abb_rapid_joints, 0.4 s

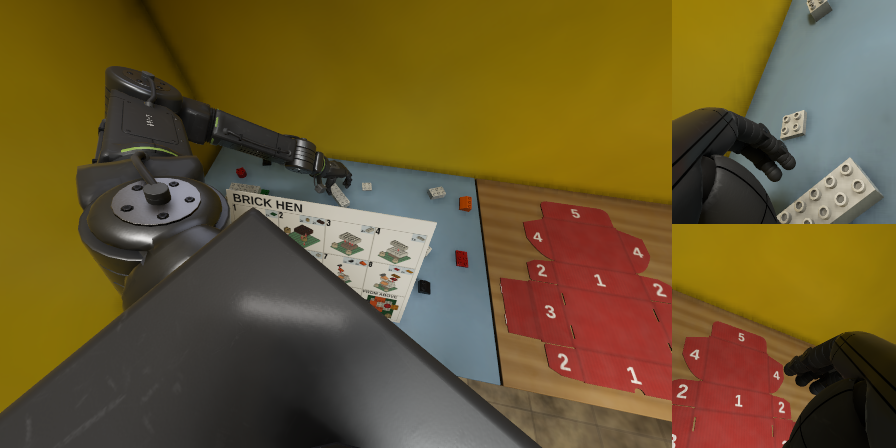R joints -3 115 17 119 -84 59 -140, 461 -332 1262, 0 0 -100, 100 0 0, 81, tips 13 -10 103, 18 89 104, 3 90 105, -11 90 102, -24 88 86. L joints 67 76 -107 107 36 -22 50, 451 331 895, 1 -2 -100, -95 31 -1, 45, tips 13 -10 105, 20 -68 106, 5 -68 105, -8 -34 55, -18 -33 50. Torso joints 835. Base. Head 40 61. Camera 102 42 1487, 36 31 -88, 65 -76 0
T_ROB_R: MoveAbsJ [-3.0,115.3,17.0,119.2,-84.2,58.7,-140.0], vmax, fine, tool0;
T_ROB_R: g_MoveTo 80.6;
T_ROB_R: Set_thumb [12.5,-10.4,103.3];
T_ROB_R: Set_index [17.8,89.0,104.3];
T_ROB_R: Set_middle [3.3,89.6,105.3];
T_ROB_R: Set_ring [-10.5,89.9,102.2];
T_ROB_R: Set_little [-23.7,87.8,85.8];
T_ROB_L: MoveAbsJ [66.9,75.6,-107.1,107.4,35.6,-22.4,49.6], vmax, fine, tool0;
T_ROB_L: g_MoveTo 45.4;
T_ROB_L: Set_thumb [12.7,-9.6,104.9];
T_ROB_L: Set_index [19.7,-67.7,105.6];
T_ROB_L: Set_middle [4.8,-67.7,105.3];
T_ROB_L: Set_ring [-8.3,-34.1,55.5];
T_ROB_L: Set_little [-18.0,-32.9,50.4];
Set_torso [834.9];
Set_base [0.0,0.0,0.0];
Set_head [40.4,61.3];

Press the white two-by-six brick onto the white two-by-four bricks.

T_ROB_R: MoveAbsJ [-2.9,115.2,16.9,119.3,-84.3,58.7,-140.0], vmax, fine, tool0;
T_ROB_L: MoveAbsJ [60.1,71.4,-104.4,100.9,28.6,-19.0,55.4], vmax, fine, tool0;
T_ROB_L: g_MoveTo 30.3;
T_ROB_L: Set_thumb [12.7,-16.8,104.9];
T_ROB_L: Set_index [19.6,-58.5,105.6];
T_ROB_L: Set_middle [4.8,-59.4,105.3];
T_ROB_L: Set_ring [-8.4,-34.1,55.5];
T_ROB_L: Set_little [-17.8,-32.9,50.5];
Set_head [40.3,61.3];
